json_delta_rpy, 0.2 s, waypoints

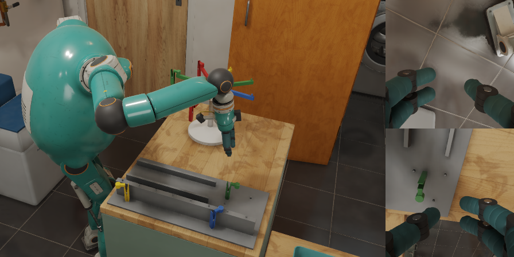R 301 -601 1076, 19 -6 -98, 50 87 4, 20, tips 0 -19 146, 12 18 147, -12 18 146. L 66 331 372, -7 -6 -100, -36 -93 9, 30, tips 0 24 146, 12 -23 147, -12 -23 147. Base. Camera -249 -1404 1829, 38 72 -58, 90 -44 5

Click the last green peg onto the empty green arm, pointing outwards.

{"right": {"position": {"x": -5.4, "y": -37.0, "z": -26.8}, "rotation": {"roll": 3.0, "pitch": 0.6, "yaw": -21.7}, "thumb": {"thumb_x": 0.0, "thumb_y": 0.1, "thumb_z": 0.1}, "index": {"index_x": 0.0, "index_y": 0.8, "index_z": 0.1}, "middle": {"middle_x": 0.0, "middle_y": -0.1, "middle_z": 0.0}}, "left": {"position": {"x": 0.1, "y": 0.0, "z": -0.1}, "thumb": {"thumb_x": 0.0, "thumb_y": 0.0, "thumb_z": 0.1}, "index": {"index_x": 0.0, "index_y": 0.1, "index_z": 0.3}, "middle": {"middle_x": 0.0, "middle_y": 0.1, "middle_z": 0.3}}, "base": {"forward": 0.0, "left": -0.1, "turn_left": 0.0}}
